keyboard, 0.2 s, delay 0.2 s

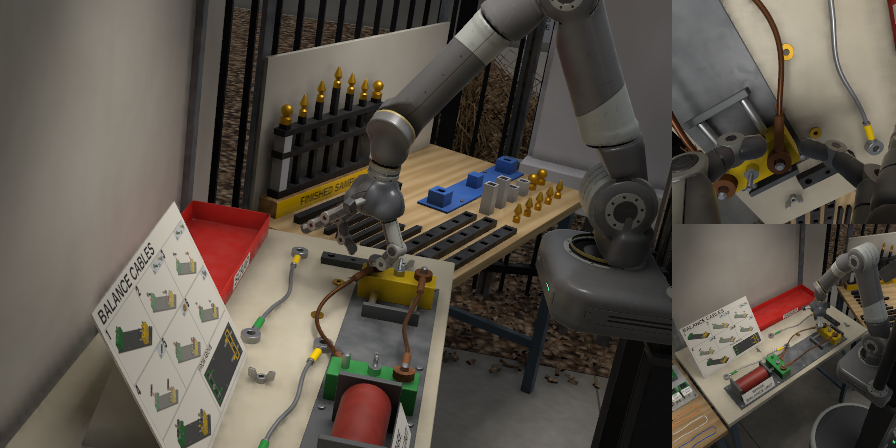R 157 812 1849, -8 99 6, -76 -10 64, 35, tips 0 -30 158, 30 125 157, 0 28 160, -30 124 157. Camera 1751, 5 38 93, 99 -13 0

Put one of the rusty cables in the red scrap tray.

> d1 f15 s1 x12 middle 0 -2 0
